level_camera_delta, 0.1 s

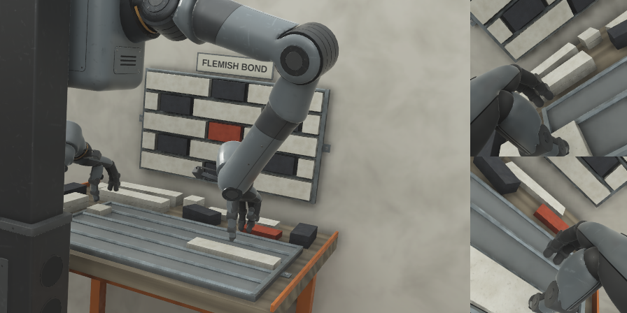R 51 429 1267, 3 100 1, 41 -2 91, 58, tips 17 9 124, 27 84 125, 6 84 125, -13 42 59. L -333 427 1493, 13 98 15, -38 19 -90, 62, tips 17 -7 124, 27 -86 125, 6 -86 125, -13 -41 66. Base. Camera 489, 2 19 98, 100 -10 0

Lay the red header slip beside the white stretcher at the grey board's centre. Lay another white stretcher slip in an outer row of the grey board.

R520497555504501499499t500500500i500500500m500500500r500499506 L522491543494500506501t500500500i500500500m500499500r500500500 B500500500
